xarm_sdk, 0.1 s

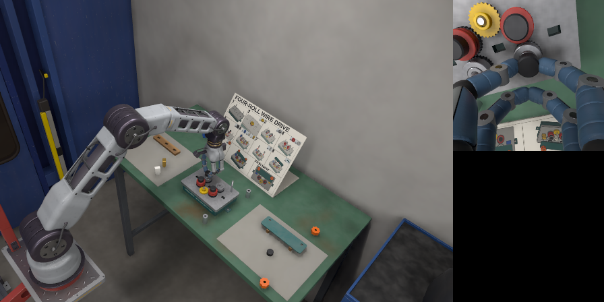R 946 -83 94, 0 1 -100, 27 96 1, 17, tips 18 -16 146, 18 17 146, -18 5 143, -18 -5 143. Base. Camera 125 -819 1156, 59 48 -65, 69 -72 9
arm.set_servo_cartesian([946.5, -83.3, 94.0, 179.5, 0.0, 164.1])
arm.set_gripper_position(116)
arm.move_thumb(18.4, -16.2, 145.7)
arm.move_index(18.4, 17.0, 145.7)
arm.move_middle(-18.4, 4.6, 142.9)
arm.move_ring(-18.4, -4.8, 142.9)
base.move(0.0, 0.0, 0.0)

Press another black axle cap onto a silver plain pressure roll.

arm.set_servo_cartesian([946.5, -83.3, 88.0, 179.5, 0.0, 164.1])
arm.set_gripper_position(18)
arm.move_thumb(18.4, 14.1, 128.9)
arm.move_index(18.4, -25.8, 118.7)
arm.move_middle(-18.4, -27.8, 119.3)
arm.move_ring(-18.4, 27.6, 119.3)
base.move(0.0, -0.1, 0.0)
